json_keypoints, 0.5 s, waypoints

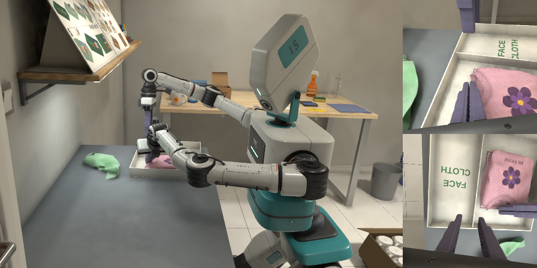R 529 -407 112, 1 14 -99, 11 98 14, 36. L 522 -292 32, 18 -66 -73, -96 -27 0, 2. Base. Camera 451 1064 632, -10 -94 -33, -99 9 5
{"right": {"points": [528.0, -423.6, 230.9, 525.7, -435.0, 108.2, 531.8, -379.8, 115.8]}, "left": {"points": [500.0, -212.6, 119.7, 511.2, -294.5, 32.0, 532.3, -288.7, 32.0]}, "base": [0.0, 0.0, 0.000]}

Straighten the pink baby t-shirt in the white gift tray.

{"right": {"points": [527.7, -422.3, 231.2, 526.0, -434.7, 108.7, 531.8, -379.4, 115.8]}, "left": {"points": [499.5, -212.2, 121.7, 504.4, -295.9, 33.9, 539.0, -286.3, 34.0]}, "base": [-0.4, 0.0, 0.000]}
